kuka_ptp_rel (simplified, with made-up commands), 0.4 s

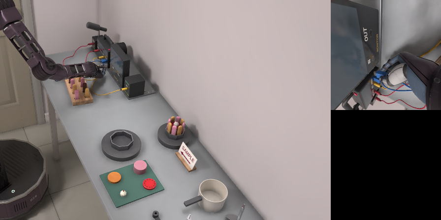R joints -5 46 -7 77 92 -27 115, 487 -380 75, 91 41 0, 5 -13 -99, 7, tips 12 29 104, 20 49 105, 5 50 105, -8 36 47, -18 35 42. Torso joints 833. Base. Camera -884 -1508 1295, 68 35 -64, 54 -84 11

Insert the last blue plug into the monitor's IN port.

PTP_REL {A1 3.03, A2 -2.97, A3 2.06, A4 -8.51, A5 5.87, A6 -3.82, A7 -3.72}
GRIP(0.0)
SET_thumb({thumb_x -0.2, thumb_y -2.3, thumb_z 0.9})
SET_index({index_x -0.3, index_y 1.3, index_z 0.6})
SET_middle({middle_x 0.5, middle_y 1.3, middle_z 0.3})
